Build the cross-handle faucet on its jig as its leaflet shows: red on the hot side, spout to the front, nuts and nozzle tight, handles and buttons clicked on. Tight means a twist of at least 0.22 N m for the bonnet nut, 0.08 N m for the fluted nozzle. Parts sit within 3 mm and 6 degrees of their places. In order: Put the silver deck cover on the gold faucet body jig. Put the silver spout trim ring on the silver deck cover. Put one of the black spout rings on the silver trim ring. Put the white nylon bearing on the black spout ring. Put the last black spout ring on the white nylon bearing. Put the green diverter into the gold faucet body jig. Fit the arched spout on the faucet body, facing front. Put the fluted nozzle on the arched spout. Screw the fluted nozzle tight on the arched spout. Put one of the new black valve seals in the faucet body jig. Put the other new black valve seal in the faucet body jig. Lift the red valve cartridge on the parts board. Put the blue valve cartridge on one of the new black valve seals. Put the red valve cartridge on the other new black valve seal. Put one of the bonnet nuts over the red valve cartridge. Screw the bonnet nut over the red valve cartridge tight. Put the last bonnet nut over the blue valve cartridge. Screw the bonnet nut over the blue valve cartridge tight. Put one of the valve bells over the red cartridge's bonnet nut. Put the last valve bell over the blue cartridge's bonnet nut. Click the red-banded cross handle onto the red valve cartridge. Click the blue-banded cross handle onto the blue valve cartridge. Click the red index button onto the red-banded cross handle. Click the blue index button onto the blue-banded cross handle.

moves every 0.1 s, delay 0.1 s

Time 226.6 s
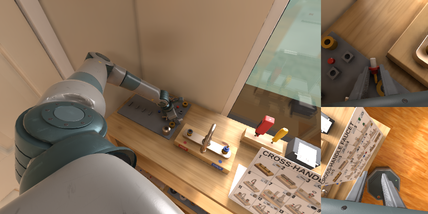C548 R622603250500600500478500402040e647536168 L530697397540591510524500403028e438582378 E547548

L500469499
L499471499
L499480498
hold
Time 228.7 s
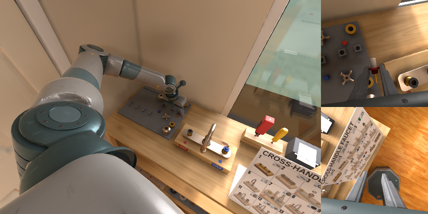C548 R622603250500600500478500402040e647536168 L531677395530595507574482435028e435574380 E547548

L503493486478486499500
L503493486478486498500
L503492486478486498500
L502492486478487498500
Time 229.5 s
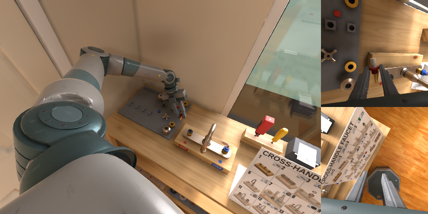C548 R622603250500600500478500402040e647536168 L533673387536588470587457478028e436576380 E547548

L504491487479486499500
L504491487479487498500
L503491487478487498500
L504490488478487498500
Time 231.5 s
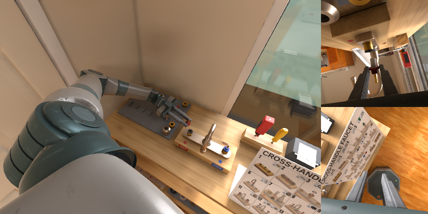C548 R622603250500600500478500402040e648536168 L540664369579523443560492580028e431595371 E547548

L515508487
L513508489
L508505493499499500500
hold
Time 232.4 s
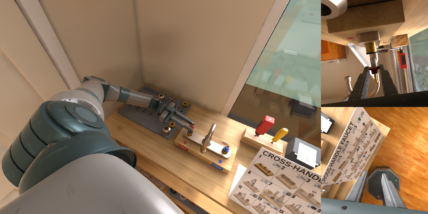C548 R622603250500600500478500402040e648536168 L544667365583516446555500584028e432601368 E547548

L499507498
L499508498500499501500
L499509499
L499509499
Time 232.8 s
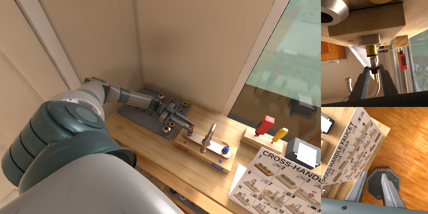C548 R622603250500600500478500402040e647536168 L544668365583516446555500584028e433602368 E547548

L499506499500500500500
L499504499
hold
hold
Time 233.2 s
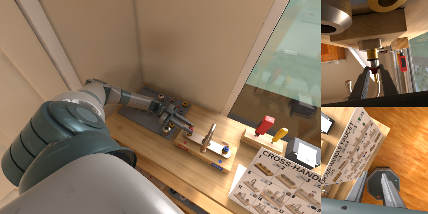C548 R622603250500600500478500402040e647536168 L544671365583517447554501584028e433604367 E547548

hold
hold
hold
L499499499
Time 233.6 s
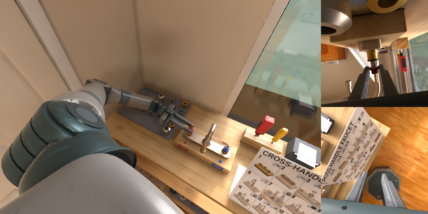C548 R622603250500600500478500402040e647536168 L544671365583517446554501584028e433604367 E547548

hold
hold
L499505499
L499510498
L499511498
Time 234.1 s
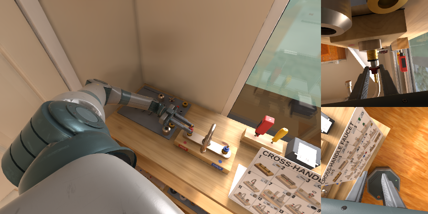C548 R622603250500600500478500402040e647536168 L544672365583517446554501584028e434604367 E547548

hold
hold
L499500499
hold
hold
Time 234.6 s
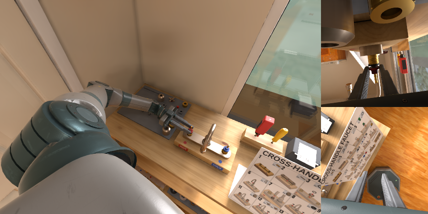C548 R622603250500600500478500402040e647536168 L544674365583517446554501584028e435606366 E547548

L499499499500500500515
L499499499500500500514
hold
hold
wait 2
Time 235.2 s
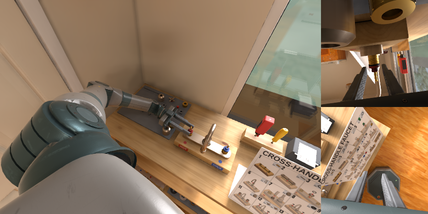C548 R622603250500600500478500402040e648536168 L544674365583517446554501584042e435606366 E547548

hold
L489496506
L480493512501501500507e494488504
L473492517505504502500
L474493516510507505500
L479496512515511507500
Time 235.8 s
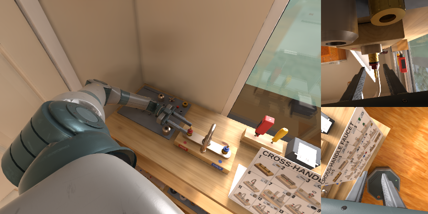C548 R622603250500600500478500402040e647536168 L539673368582518446555500584049e433604367 E547548

L483499509518513508500
L486501507519514509500
L487501507520514509500
L487501507520514509500
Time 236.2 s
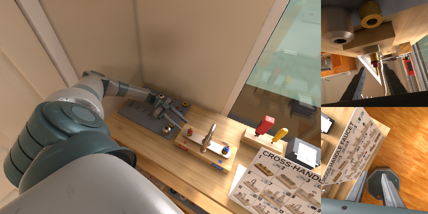C548 R622603250500600500478500402040e648536168 L534673371575531441564492577049e432596371 E547548

L487501509520514509500
L487501509520514509500
L487501509520514509500
L487501510520514509500
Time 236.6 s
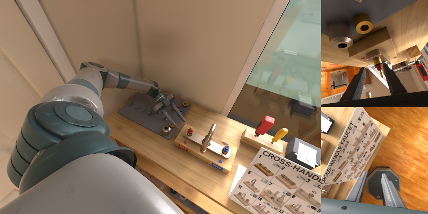C548 R622603250500600500478500402040e648536168 L530673374562550440575484564049e433588375 E547548

L487501509520514510500
L488502509520514510500
L489503510520514509500
L490505510520514509500
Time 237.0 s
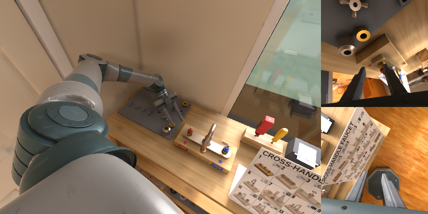C548 R622603250500600500478500402040e648536168 L526674377545570445587479545049e433581377 E547548

L492505510520514509500e512484508
L493506509520514509500
L494506510520514509500
L494506510520513509500
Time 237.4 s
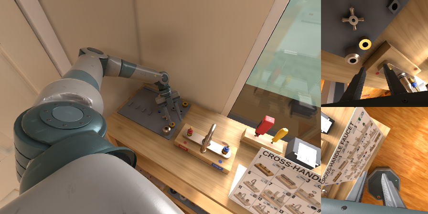C548 R622603250500600500478500402040e648536168 L523676380531585456594480527049e435576379 E547548

L494506511520513509500
L494506510520514509500
L494506511520514509500
L494505511520514510500
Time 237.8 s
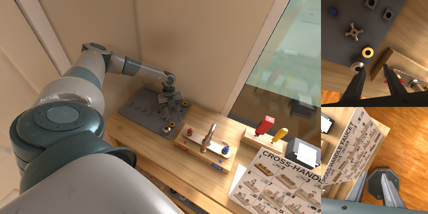C548 R622603250500600500478500402040e647536168 L521679384517595472598485509049e439573381 E547548

L494505511519513509500
L495503510518512508500
L497503508515511507500
L498501506511507505500
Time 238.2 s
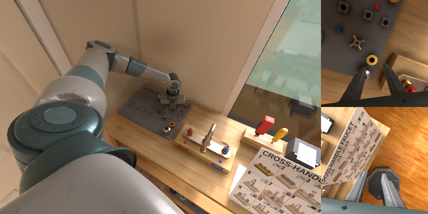C548 R622603250500600500478500402040e647536168 L520681388505599491600494492049e443572382 E547548

hold
hold
hold
hold
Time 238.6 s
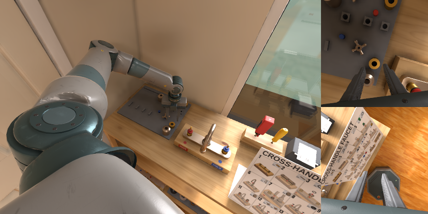C548 R622603250500600500478500402040e647536168 L519681389500600500599500486049e445572382 E547548

L499505499
L499510499500501500500
L499511499
hold
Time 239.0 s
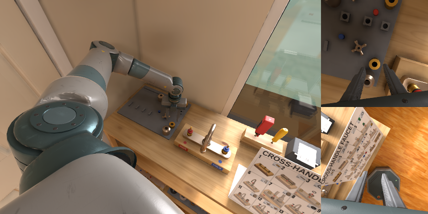C548 R622603250500600500478500402040e647536168 L519683389500600500599500486049e445573382 E547548

L500502499500500500500
hold
hold
L500508499
L500517499500499500500
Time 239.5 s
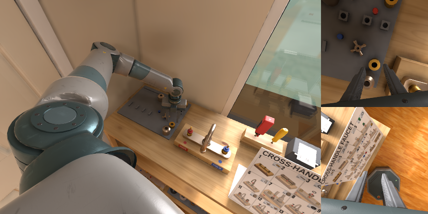C548 R622603250500600500478500402040e647536168 L519684389500600500599500485049e446574382 E547548

L499526499e514512499
L499529499
L500527500
L500523499
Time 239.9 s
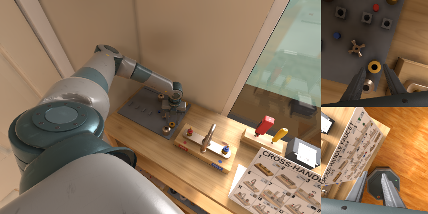C548 R622603250500600500478500402040e647537168 L519691389500600500599500486049e448577382 E547548

L499517499
L499511499
hold
hold
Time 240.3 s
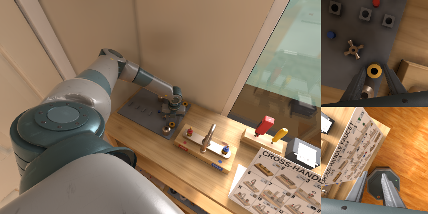C548 R622603250500600500478500402040e647537168 L519697389500600500599500486049e451580381 E547548

hold
L500499499500500500492
hold
hold
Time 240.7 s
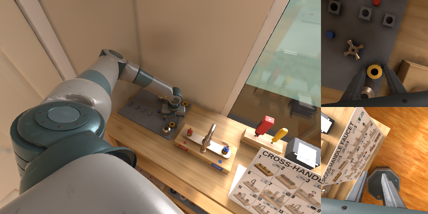C548 R622603250500600500478500402040e647537168 L519699389500600500599500486041e451580381 E547548

hold
L500499500501500500485
hold
L499497499
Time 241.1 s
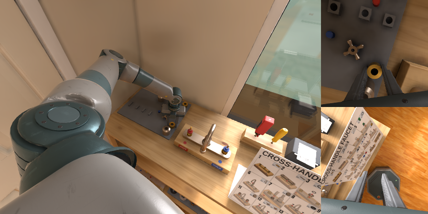C548 R622603250500600500478500402040e647537168 L519699389500600500599500486038e451580381 E547548

L499488499500500500500
L499476499
L500462499
L500455499
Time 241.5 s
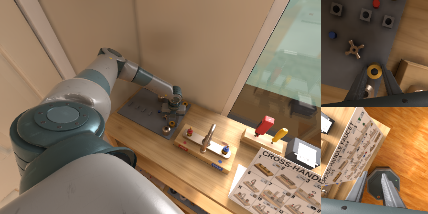C548 R622603250500600500478500402040e647537168 L519695389500600500599500486038e450579381 E547548

L500464499
L499478499
hold
hold
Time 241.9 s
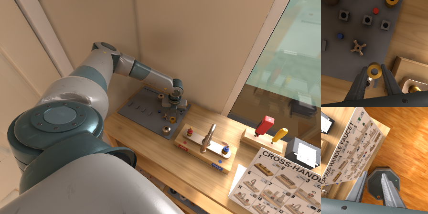C548 R622603250500600500478500402040e648537168 L519685389500600500599500486038e446574382 E547548

hold
hold
L507489492
L515479484500501500500
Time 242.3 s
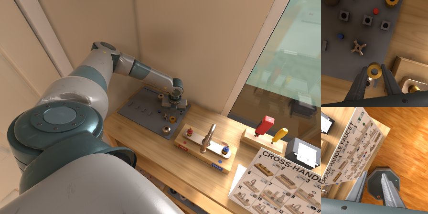C548 R622603250500600500478500402040e647537168 L519684389500600500599500486038e446573382 E547548

L525467474500502500500
L531460468
L534456465500502500500e524486506
L535455463500502500500e528485506
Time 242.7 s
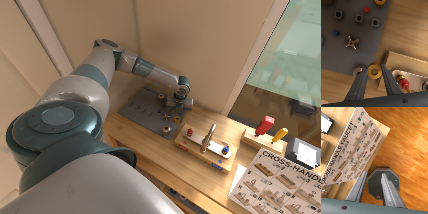C548 R622603250500600500478500402040e647537168 L527675382500600500599500485038e449571383 E547548

L537461461500503500500
L537471460
L531494467500503500500
L523515476
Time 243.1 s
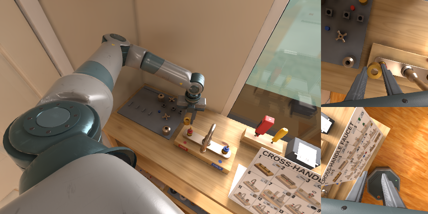C548 R622603250500600500478500402040e647536168 L537664372500600500598500482038e458567385 E547548

L512529487
L505531493
L500522498
L499512499
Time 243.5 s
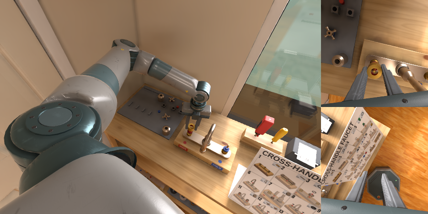C548 R622603250500600500478500402040e647536168 L542671366500600500598500481038e465572384 E547548

L499504499500500500500
hold
hold
hold
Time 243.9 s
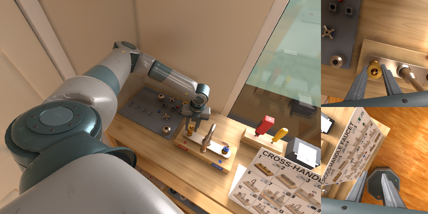C548 R622603250500600500478500402040e647536168 L543674366500600500598500481038e466573384 E547548

L499500500
L499501500
L499506500
L499509499
L499512499
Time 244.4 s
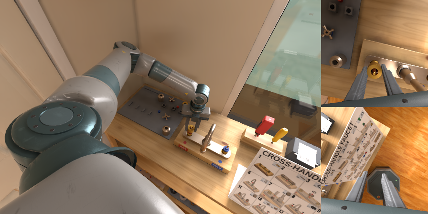C548 R622603250500600500478500402040e647536168 L543674366500600500598500481038e466574383 E547548

L499511499
L499509499
L499507500500500499500
hold
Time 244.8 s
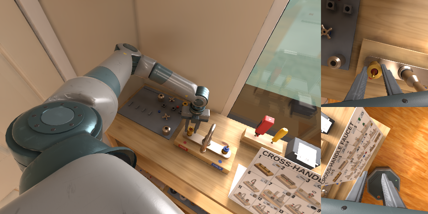C548 R622603250500600500478500402040e647536168 L543677366499600500598501481038e467575383 E547548

hold
hold
hold
L500500500500511500500
L500500500500521500500e505495501
